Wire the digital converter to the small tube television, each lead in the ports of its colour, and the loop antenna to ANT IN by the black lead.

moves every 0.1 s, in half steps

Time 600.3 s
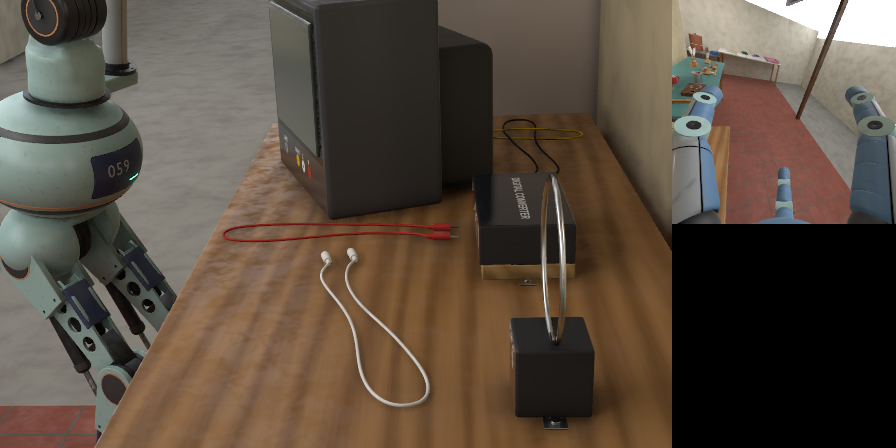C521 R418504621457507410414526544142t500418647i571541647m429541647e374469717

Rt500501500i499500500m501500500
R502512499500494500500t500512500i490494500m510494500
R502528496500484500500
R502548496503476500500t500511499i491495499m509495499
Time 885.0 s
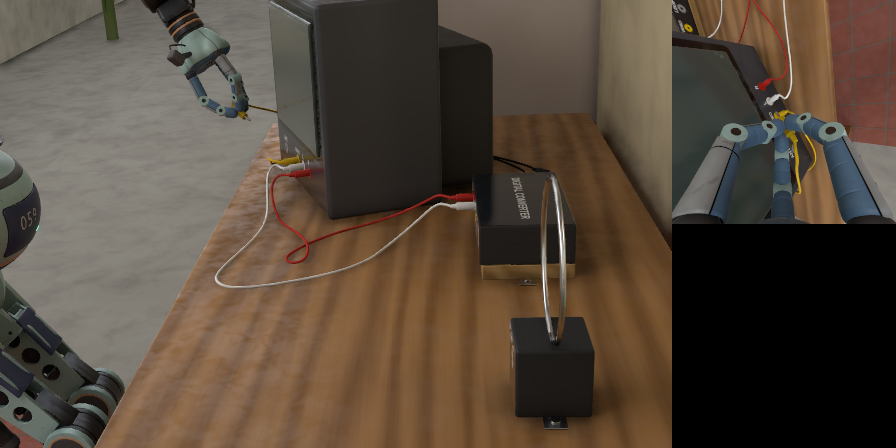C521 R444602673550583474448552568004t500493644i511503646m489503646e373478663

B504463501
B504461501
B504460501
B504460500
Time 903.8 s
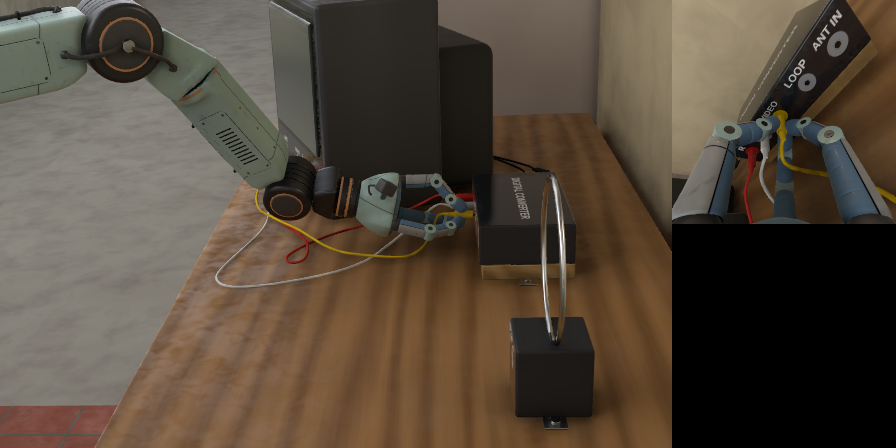C521 R531629597597522495478597491005t500486645i505506645m493506645e420551568

R524500497492500500500
hold
hold
R519500496510502500500
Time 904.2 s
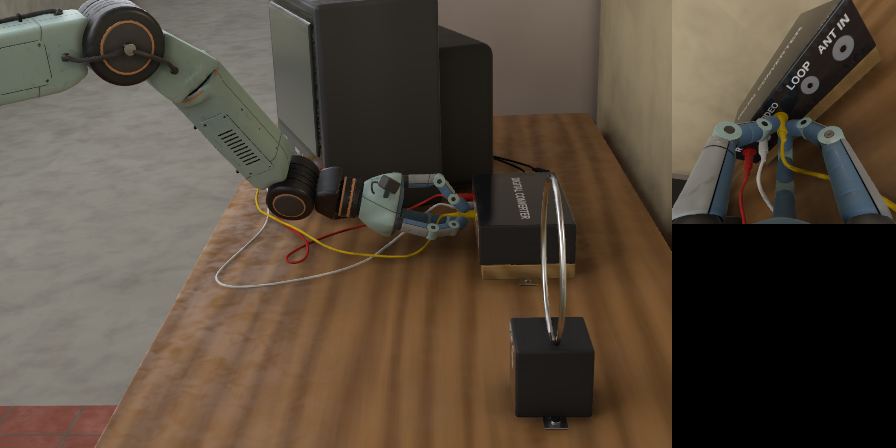C521 R531629597597522494478597488005t500487645i505506645m493506645e421552569

R519500496520502499500
R521500495528500498500
R521500495528500498500
R521498495522500499500
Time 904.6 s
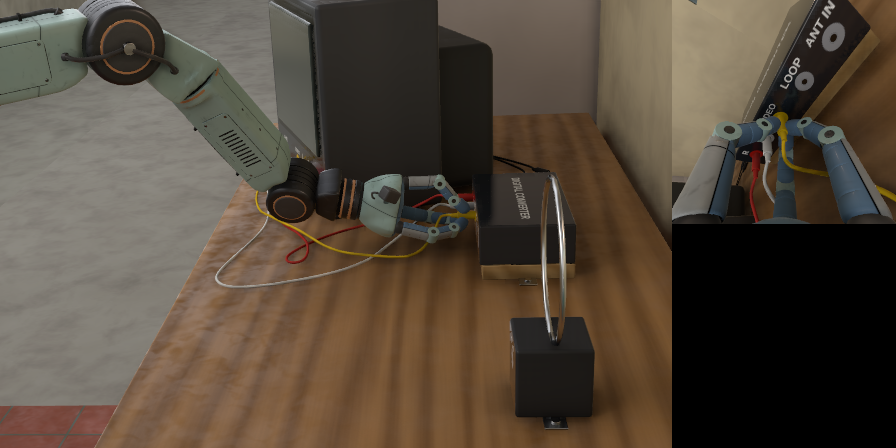C521 R531629597598521498479598505005t500487644i506507645m494507645e421552567

R519498496
R509500496500502500500
R502500498492502500500
R498500498488500501500
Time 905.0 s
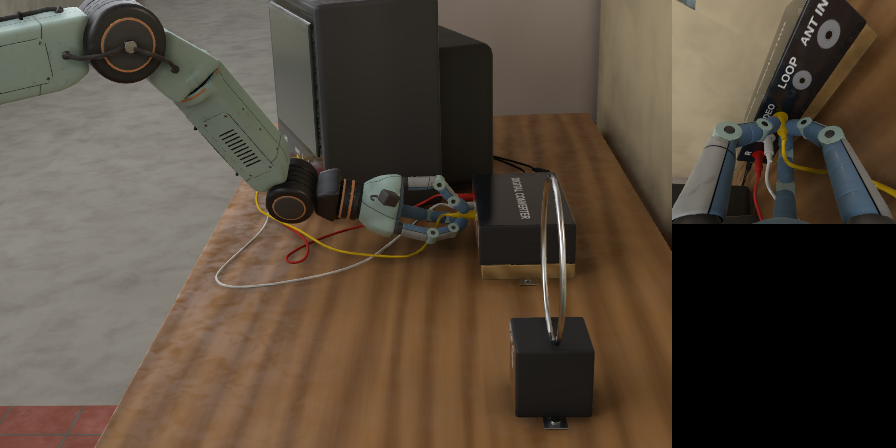C521 R531629597598521498479598507005t500487644i506507645m494507645e421551568

R495498497488500503500t500514493i483488487m518488487
Rt500505497i494496496m507496496
R498500498t500499500i501501500m500501500
Rt500497500i503502500m498502500
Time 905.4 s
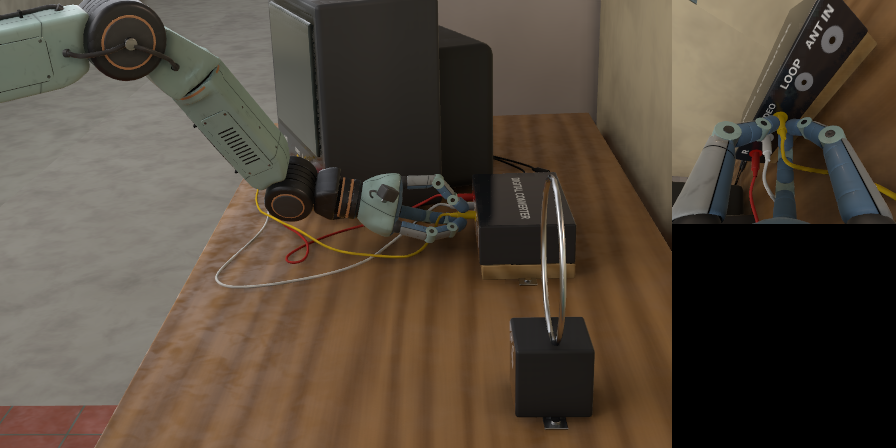C521 R531629596598522496478598501007t500485645i507507646m492507646e421550568

Rt500496500i504502500m497503500
Rt500493500i510504500m491504499
Rt500494501i509503501m491503500
Rt500498501i507502501
